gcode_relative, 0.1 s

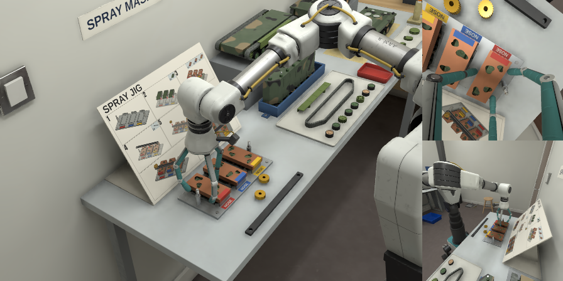R 544 105 836, 0 1 -100, -17 99 1, 76, tips 0 -45 200, 38 22 199, -38 22 199. Base. Camera -201 721 1745, 60 -52 -61, -69 -72 -5

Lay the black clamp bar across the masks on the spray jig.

G91 G1 X0.1 Y-0.1 Z2.5 A0.0 B0.0 C0.0 S75.8
